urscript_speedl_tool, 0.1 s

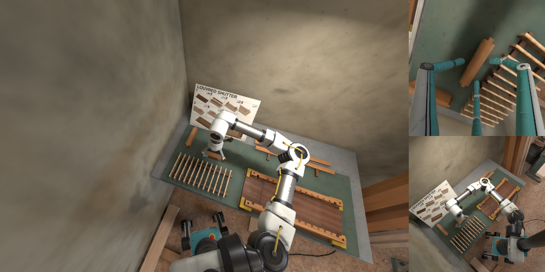R 71 844 347, 1 100 0, -31 1 -95, 69, tips 0 -41 200, 36 20 200, -36 20 200. Base. Camera 915, 1 87 49, 100 -2 0

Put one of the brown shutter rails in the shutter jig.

speedl(in_tool([-0.004, 0.002, 0.065, 0.00, 0.00, 0.00]), a=5)
rq_move(154)
set_thumb([0.000, 0.000, 0.000])
set_index([0.000, 0.000, 0.000])
set_middle([0.000, 0.000, 0.000])
set_base([0.000, 0.000, 0.00])
